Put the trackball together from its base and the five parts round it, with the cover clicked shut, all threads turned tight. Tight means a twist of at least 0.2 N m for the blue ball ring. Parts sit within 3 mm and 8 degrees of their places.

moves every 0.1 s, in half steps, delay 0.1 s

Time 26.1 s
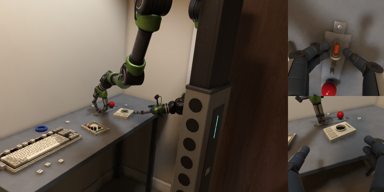C517 R510634596429534562566501575111t500435645i512564647m488564647e603567632 L440650628500600500410500543024t500521645i512480647m488480647e491570545

Lt500495500i500505500m500506500
Lt500495500i500505500m500501500
Lt500495500i500505500
Lt500495500i500505500m500500499
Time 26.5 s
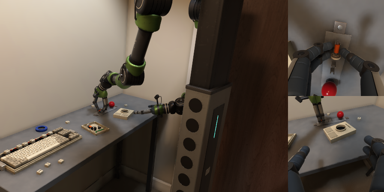C517 R510634596429534562566501575111t500435645i512564647m488564647e603567632 L440650628500600500410500543014t500515645i512486647m488483647e491570545

Lt500495500i500505500
Lt500501500i500505500
Lt500499499i500501499m500502499
Lt500495498i500503499m500505499
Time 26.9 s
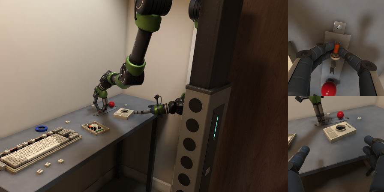C517 R510634596429534562566501575111t500435645i512564647m488564647e603567632 L440650628500600500410500543011t500513646i512490647m488482647e491570545

Lt500491497i500504498m500507498
Lt500490496i500506498m500508498
Li500506497
L501496497
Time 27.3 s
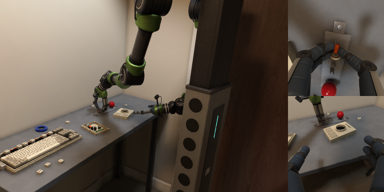C517 R510634596429534562566501575111t500435645i512564647m488564647e603567632 L440650628500600500410500543008t500512645i512490647m488483647e491570545

L501488497
L501478497
L501464497
L501444490
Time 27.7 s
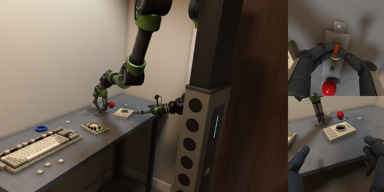C517 R510634596429534562566501575111t500435645i512564647m488564647e603567632 L440648628500600500410500543008t500511645i512489646m488483647e491570545

L504420476500502500500
L508418445500504500500
L514432409500508500500
L519458375500512500500
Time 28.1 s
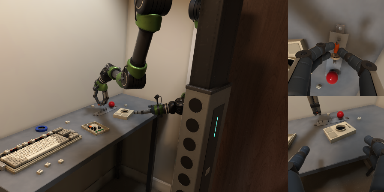C517 R510634596429534562566501575111t500435645i512564647m488564647e603567632 L441636624500600500410500544008t500511645i512489646m488483647e493572539

L520478358500514500500
L520490351500516500500
L519496349500516500500
L522500350498514501500
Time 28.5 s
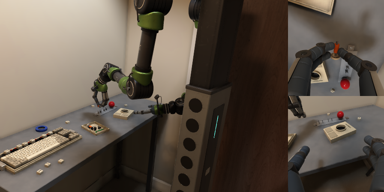C517 R510633596429534562566501575111t500435645i512564647m488564647e603567632 L444632601500600500414499551008t500511645i512489646m488483647e501578520

L522502350497514499500
L521518360498514501500
L520542372500512500500
L516564401500510500500
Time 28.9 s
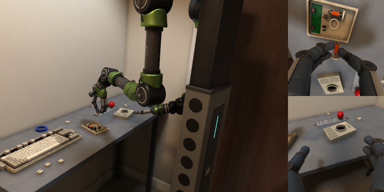C517 R510634596429534562566501575111t500435645i512564647m488564647e603567632 L447634577499600500418500558008t500511645i512489646m488483647e513578501

L511574434
L505562466
L503540486
L501518494
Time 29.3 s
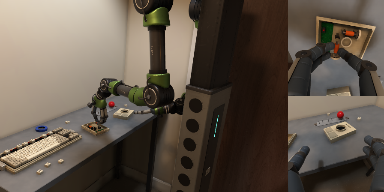C517 R510633596429534562566501575111t500435645i512564647m488564647e603567632 L448645567500600500421500561008t500511645i512489646m488483647e521577494

hold
hold
hold
L501476497508502509500
L501456497517504520500
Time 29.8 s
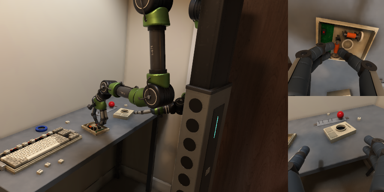C517 R510634596429534562566501575111t500435645i512564647m488564647e603567632 L448646566500600500420500561008t500511645i512489646m488483647e521577494

L502462496522506524500
L504488495521506522500
L504518495515504517500
L501534497
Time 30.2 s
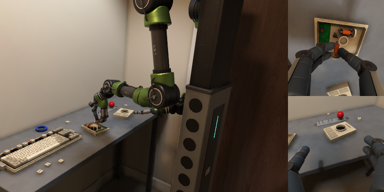C517 R510634596429534562566501575111t500435645i512564647m488564647e603567632 L448641566490599508422487562008t500511645i512489646m488483647e527574488

L499530498
L500518500
hold
hold
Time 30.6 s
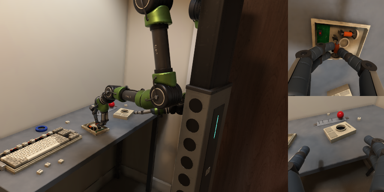C517 R510634596429534562566501575111t500435645i512564647m488564647e603567632 L448646566485598513424480562008t500511645i512489646m488483647e528574487

hold
Lt500493498i500507498m500508497
hold
L500500500
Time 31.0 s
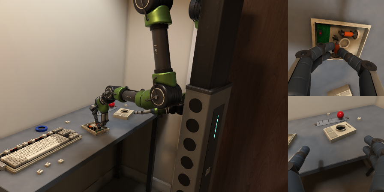C517 R510633596429534562566501575111t500435645i512564647m488564647e603567632 L448646566485598513424480562008t500511645i512489646m488483647e528574487

R500500500
hold
L500500500
hold
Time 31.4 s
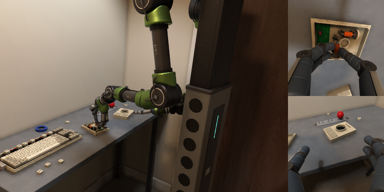C517 R510634596429534562566501575111t500435645i512564647m488564647e603567632 L448646566485598513424480562008t500512646i512490646m488484646e528574487

hold
L502504499
L502508499
L501512497
L501512497
L501514497
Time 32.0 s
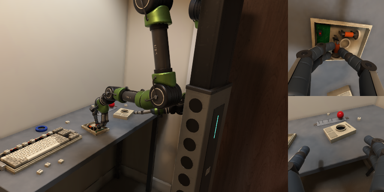C517 R510634596429534562566501575111t500435645i512564647m488564647e603567632 L448647566485598513424480562008t500512646i512490646m488484646e527574487

L500512500
L500512500t500491496m500507498
L500510500
L502506499500502500500
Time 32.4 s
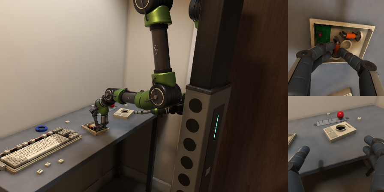C517 R510634596429534562566501575111t500435645i512564647m488564647e603567632 L448649566485598513424480562008t500512646i512490646m488484646e527574488

hold
L502502499
hold
hold
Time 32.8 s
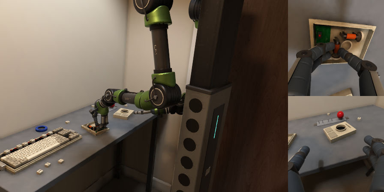C517 R510634596429534562566501575111t500435645i512564647m488564647e603567632 L448650566485598514425480563008t500512645i512490647m488483647e527574488

L502504499t500494498i500505498m500505498
R495498496 Lt500498499i500502499m500502499
R477500479 L502502499t500501500i500499500m500499500
R453502454 L502500499t500502500i500498500m500498500
R424504427 L502492499t500503500i500496500m500497500
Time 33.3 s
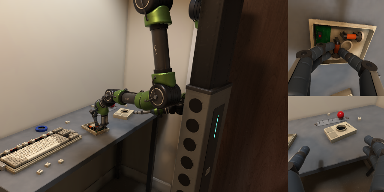C517 R509634595429534562566501575111t500435645i512564647m488564647e603567631 L448650566485598514425480563010t500513645i512489647m488483646e527574488

R405504408 L501482497t500504500i500495500m500495500
R392504398 L499464498t500514499i500486500m500488500
R389504393 L499446503t500520500i500479500m500481500
R386504392 L502422522499500498500t500519500i500480500
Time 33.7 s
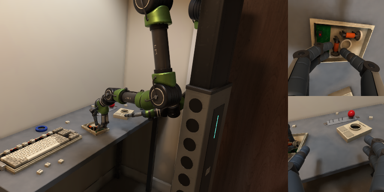C517 R495634582430534563567501575111t500435645i512564647m488564647e596574617 L448648566485598513425480563021t500519646i512484647m488478647e528574487

R389504393 L505406549498502497500i500487500m500491500
R390506394499498498500 L507420590497506495500t500505500m500498500
R392506398 L507446625494508494500
R406504413 L510474649493510493500
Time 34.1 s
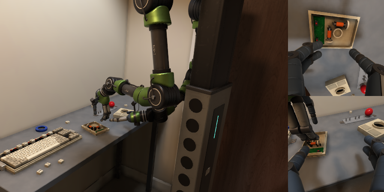C517 R477635565430533563567501575111t500435645i512564647m488564647e581579599 L449635573486598513425481564056t500537646i512465647m488463647e524575488

R424502432 L510488661493512493500
R455500458 L513496664493512493500
R479500478 L513498664493512493500
L514498663493510493500
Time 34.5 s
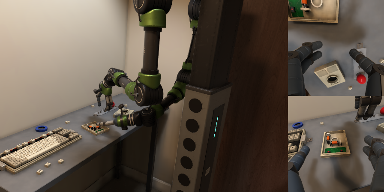C517 R463636552429534562566500575111t500435645i512564647m488564647e568578586 L450632597491599509429487569056t500537646i512465647m488464647e509579505

L514496663493510493500
L514496663493512493500
L514496663493512493500
L513500661493512493500
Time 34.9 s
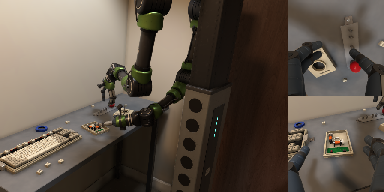C517 R462636552429534562566500575111t500435645i512564647m488564647e567578585 L452632624495600505432493573056t500537646i512465647m488464647e499576528

L512506652494510494500
L511524623495508496500
L509538586496506498500
L507534545499504498500
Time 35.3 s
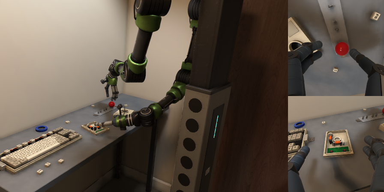C517 R462636552429534562566500575111t500435645i512564647m488564647e567578585 L454633649499600501437499578056t500537646i512465647m488464647e493566554

L503520517
hold
hold
hold
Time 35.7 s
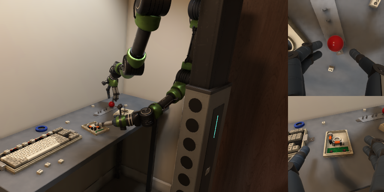C517 R462636552429534562566500575111t500435645i512564647m488564647e567578585 L455638655500600500438500579056t500537646i512465647m488464647e491561561

hold
L502516499
L502530499
L502540499
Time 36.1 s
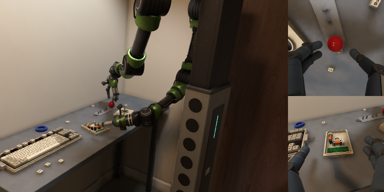C517 R462636552429534562566500575111t500435645i512564647m488564647e567578585 L455638655500600500438500579056t500537646i512465647m488464647e491561561

L502540499
L502534499
L502524499
hold
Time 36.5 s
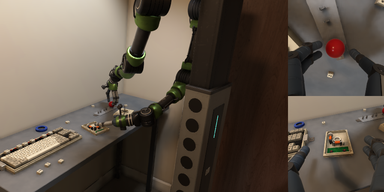C517 R462636552429534562566500575111t500435645i512564647m488564647e567578585 L455645655500600500438500579056t500537646i512465647m488464647e490559564

hold
hold
hold
Lt500495500i500505500m500505500
hold
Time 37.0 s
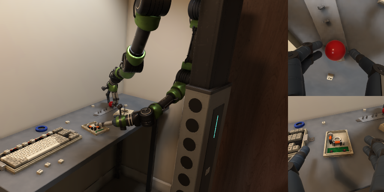C517 R462636552429534562566500575111t500435645i512564647m488564647e567578585 L455647655500600500438500579056t500537646i512465647m488464647e490558565

Lt500495500i500505500m500505500
Lt500495500i500505500m500505500
Lt500495500i500505500m500505500
Lt500495500i500505500m500505500
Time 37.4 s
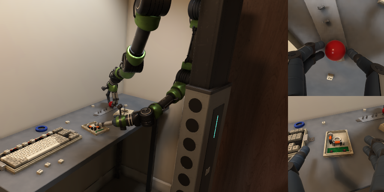C517 R462636552429534562566500575111t500435645i512564647m488564647e567578585 L455647655500600500438500579044t500531646i512470647m488470647e490558565

Lt500495500i500505500m500505500
Lt500499500i500501500m500502500
Lt500496499i500504499m500503499
Lt500492497i500507498m500506498
Lt500488496i500509497m500509497
Lm500508498
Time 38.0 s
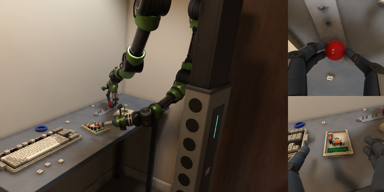C517 R462636552429534562566500575111t500435645i512564647m488564647e567578585 L455647655500600500438500579038t500527645i512473647m488473647e490558565

L500492500i500509498m500509498
L502480499
L499456491500494500500
L498426478500486500500
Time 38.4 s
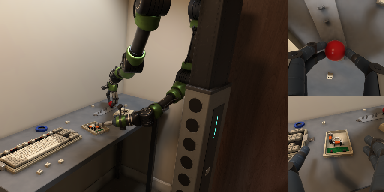C517 R462636552429534562566500575111t500435645i512564647m488564647e567578585 L455645655500600500438500579036t500526645i512473647m488473646e490558565

L494416445500466500500
L489428403500442500500
L484454364500418500500
L479476346500404500500
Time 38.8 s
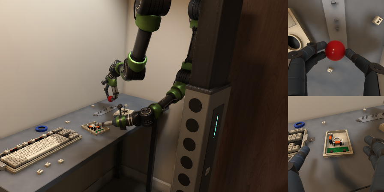C517 R462636552429534562566500575111t500435645i512564647m488564647e567578585 L453634646500600500423500564036t500526645i512473647m488473646e493565555

L477488338500398500500
L476496336498396501500
L475498334498394501500
L476500333497394499500
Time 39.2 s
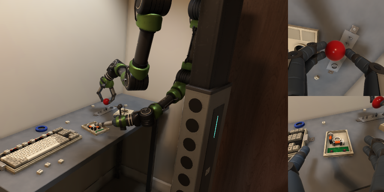C517 R462636552429534562566500575111t500435645i512564647m488564647e567578585 L450631620500600501401500513036t500526645i512473647m488473646e497574538

L476500333497394499500
L477500335497396499500
L477504335498396501500
L479510337498396501500
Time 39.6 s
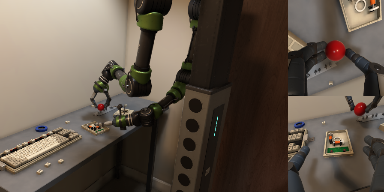C517 R462636552429534562566500575111t500435645i512564647m488564647e567578585 L445631593501600501410501456036t500526645i512473647m488473646e499577525

L482526358497410499500
L487544395496432500500
L493548436496458500500
L497536469
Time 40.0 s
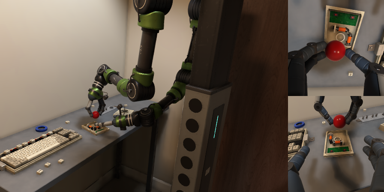C517 R462636551429534562566500575111t500435645i512564647m488564647e567578585 L442636572500600501441501419036t500526645i512473647m488473646e502578516

hold
hold
hold
hold
L502498499
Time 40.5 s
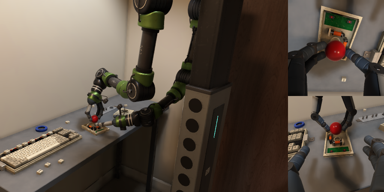C517 R462636552429534562566500575111t500435645i512564647m488564647e567578585 L442639569500600500445500416036t500526645i512473647m488473646e503578515

L502500499
L502510499
L502524499
L503530501
L503532501
